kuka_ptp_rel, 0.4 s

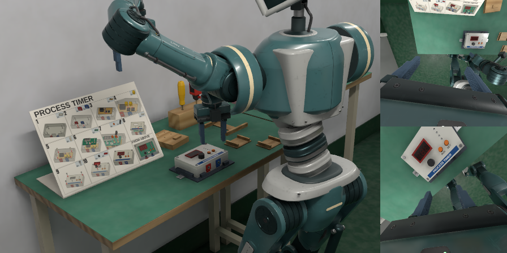R joints 69 -6 -86 100 70 -99 121, 286 114 147, 0 0 -100, -30 -95 0, 60. L joints 1 121 25 113 129 -98 33, 321 345 438, 0 0 -100, 0 -100 0, 110. Torso joints 449. Base. Camera -955 956 818, 79 -48 -38, -54 -84 -4

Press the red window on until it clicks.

R: PTP_REL {A1 0.30, A2 0.24, A3 -0.31, A4 -2.22, A5 -0.05, A6 1.20, A7 -5.17}
R: GRIP(42.6)
